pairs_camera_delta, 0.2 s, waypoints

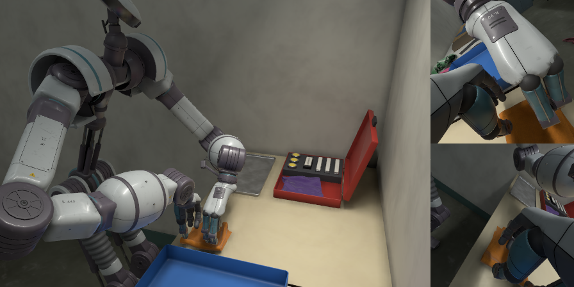R -89 284 1247, 3 93 37, 32 -36 88, 42, tips 21 27 153, 29 90 155, 6 89 154. L -6 294 1221, -2 92 39, 29 -36 88, 42, tips 21 -27 153, 30 -89 154, 6 -89 155. Base. Camera 802, 0 -92 -38

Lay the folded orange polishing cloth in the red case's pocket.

R: position x=-2 y=+7 z=+2 rotation rx=-0.1 ry=+0.0 rz=+0.0 grip=+1 thumb thumb_x=+0 thumb_y=-1 thumb_z=+0 middle middle_x=+0 middle_y=+0 middle_z=+0 | L: position x=+0 y=+7 z=+2 rotation rx=-0.1 ry=+0.0 rz=+0.0 grip=-1 thumb thumb_x=+0 thumb_y=+0 thumb_z=+0 index index_x=+0 index_y=+0 index_z=+0 middle middle_x=+0 middle_y=+0 middle_z=+0 | base forward=+0 left=+0 turn_left=+0.0
